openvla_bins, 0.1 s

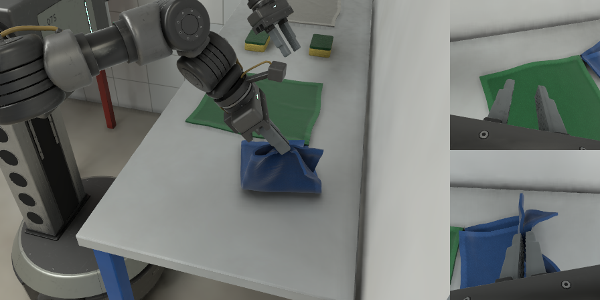R 103 -10 768, 63 63 45, 0 59 -81, 5. L 165 -256 1067, 53 84 8, -69 49 -54, 30. Camera 1446, 0 -77 -64

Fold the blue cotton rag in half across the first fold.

129 121 142 128 128 127 0 128 128 128 128 128 128 69
